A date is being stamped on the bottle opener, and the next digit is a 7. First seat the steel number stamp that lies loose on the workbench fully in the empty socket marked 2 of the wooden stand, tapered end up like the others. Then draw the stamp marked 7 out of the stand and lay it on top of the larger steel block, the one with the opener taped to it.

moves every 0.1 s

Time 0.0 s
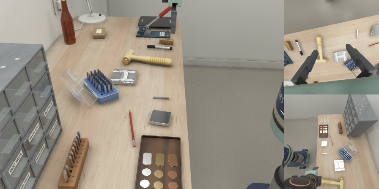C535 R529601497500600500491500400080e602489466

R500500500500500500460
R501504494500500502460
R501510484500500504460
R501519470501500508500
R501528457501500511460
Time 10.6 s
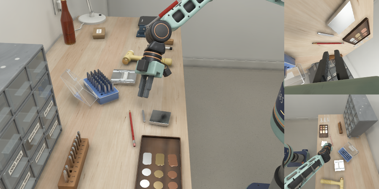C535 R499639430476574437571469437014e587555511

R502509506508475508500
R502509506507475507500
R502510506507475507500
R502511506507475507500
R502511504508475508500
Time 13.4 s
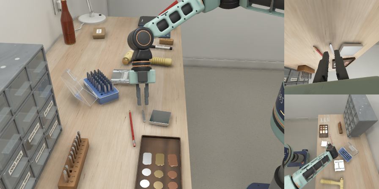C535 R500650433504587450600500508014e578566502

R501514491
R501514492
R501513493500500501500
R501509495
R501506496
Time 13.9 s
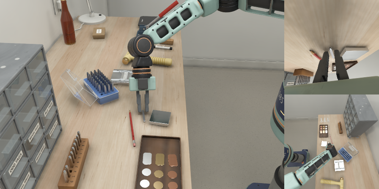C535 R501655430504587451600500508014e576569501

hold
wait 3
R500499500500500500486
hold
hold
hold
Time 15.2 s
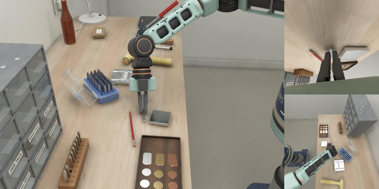C535 R501654430504587451600500508005e576568500

R501469500
R501473500e503487503
R500482500
hold
hold
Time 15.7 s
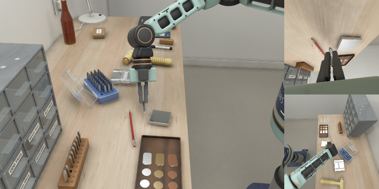C535 R501646430504587451600500508005e578563501

hold
R501499500
hold
R499496498501498501500
R495491495504496504500
R489484489508493508500
R484478483511490512500
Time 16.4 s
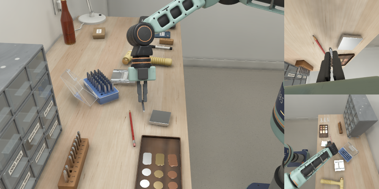C535 R500644429503588453599503512005e577561500

R480474478514487514500
R478473474515485516500
R477474471516485516500
R477476469517485517500
R477479467517485517500e485472460
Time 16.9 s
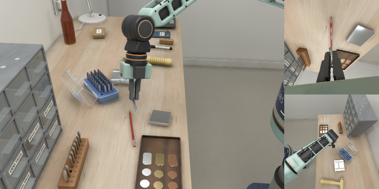C535 R493635421493595469594516529005e571548488

R477480465517485517500
R478483465516485517500
R478484464516485517500
R478486463516484517500
R478487462516484517500
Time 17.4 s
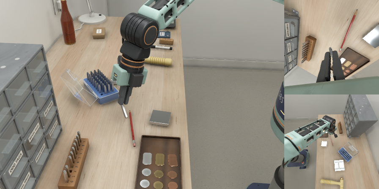C535 R483628406475596488580527554005e566539472

R478489462517484517500
R478491462516485517500e491491454
R478492462516485517500
R478494462516485517500
R477496463516485517500
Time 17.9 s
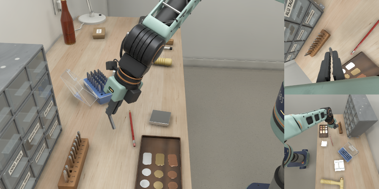C535 R474625392456590501561529574005e562536454

R477498463517485518500
R477500463517484518500e495506456
R477502464516484517500
R476504466516484517500
R476506468516485517500
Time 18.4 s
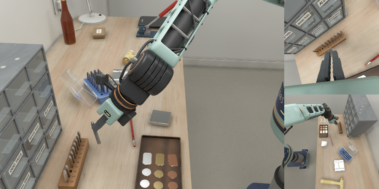C535 R465625379437577508538522590005e560538437

R475509470516485517500
R475511472516485517500
R474514476516484517500
R474517480516484517500e495531473
R477517485514486515500
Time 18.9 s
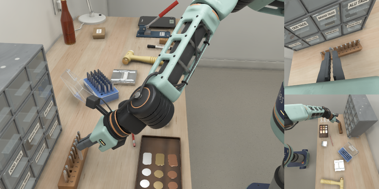C535 R455630368420559508516507598005e559546424

R481516490511490512500
R485512495507493508500
R489509498
R493506500
R496503500
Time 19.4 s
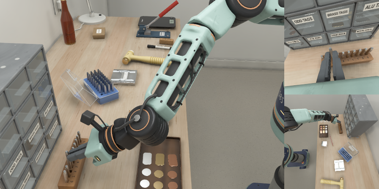C535 R449635366413550506506498600005e558554419

hold
hold
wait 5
R501500500
R501502500
R501504500499500500500
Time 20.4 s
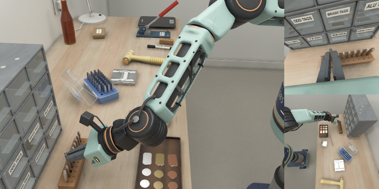C535 R449635366413550506505498600005e558554419

R501506500
R501506500
R501505500
R500505500
R500505500
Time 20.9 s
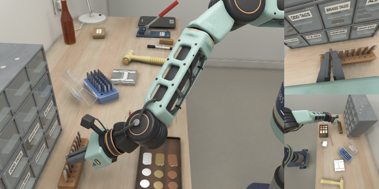C535 R449638366413550505505499600005e557556419

R500506500
R500506500
R501507500
R501507500
R501507500
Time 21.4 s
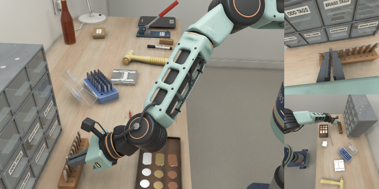C535 R449640366413550505505499600005e557558418

R500507500
R500507500
R500507500
R500505500
hold
